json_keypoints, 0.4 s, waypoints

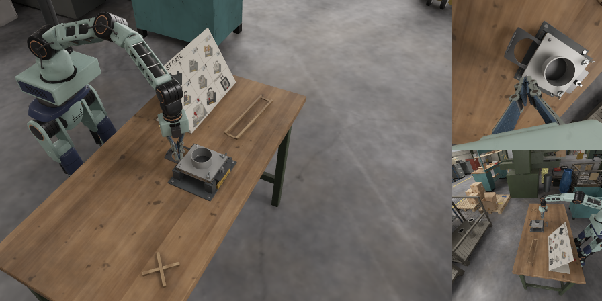R 685 -101 129, 1 -1 -100, 72 70 0, 2. Base. Camera 1295 -865 1140, -33 61 -72, 89 47 -1
{"arm": {"points": [684.7, -100.7, 249.4, 677.5, -109.1, 129.4, 693.4, -93.7, 129.4]}, "base": [0.0, 0.0, 0.000]}

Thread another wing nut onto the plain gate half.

{"arm": {"points": [687.6, -97.3, 246.7, 682.5, -104.3, 126.6, 696.6, -90.1, 126.8]}, "base": [0.0, 0.1, 0.000]}
